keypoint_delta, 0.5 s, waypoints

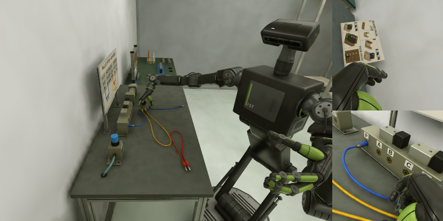R -103 655 1159, 25 89 -39, -87 2 -50, 19, tips 17 23 107, 17 71 108, 6 43 74, -10 40 66, -22 39 59. L 247 279 314, -94 -13 32, 34 -25 91, 96, tips 15 12 123, 21 -106 124, 4 -106 125, -13 -107 122, -28 -104 102. Base. Camera 1540, 2 49 87, 100 -4 0

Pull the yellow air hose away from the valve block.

R530534445466525572458526567t500499500i500500500m500500499r500500500l500500500 L500500500500500501500500501 B500500500
